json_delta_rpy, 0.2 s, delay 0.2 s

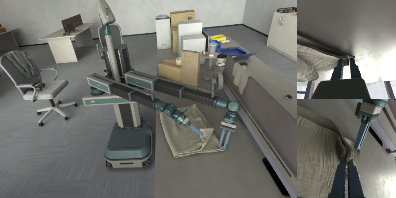R 623 631 58, 33 74 -59, 75 17 64, 5. L 689 745 20, 56 -36 -74, 51 86 -3, 14. Camera 1442 432 848, -84 -10 -53, -5 99 -10

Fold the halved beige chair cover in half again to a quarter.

{"right": {"grip": 0.00}, "left": {"position": {"x": 6.2, "y": 6.3, "z": -0.2}, "rotation": {"roll": -0.2, "pitch": 0.3, "yaw": 3.7}, "grip": 0.20}}
